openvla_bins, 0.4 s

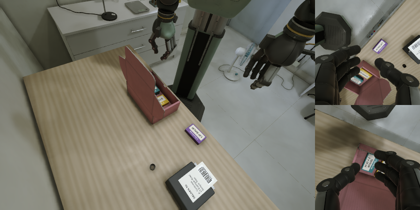R 14 -236 676, -10 56 83, 87 45 -20, 26, tips 0 -22 145, 23 21 147, 0 21 146, -23 21 146. L 302 -78 466, -10 56 82, -32 76 -56, 26, tips 0 22 144, 23 -21 146, 0 -21 146, -23 -21 147. Base. Camera 625, 10 -56 -82

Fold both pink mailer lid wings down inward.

129 128 128 128 128 128 52 128 128 128 128 128 128 128 128 128 128 128 128 129 129 128 128 128 128 53 128 128 128 128 128 128 128 128 128 128 128 128 120 211 81
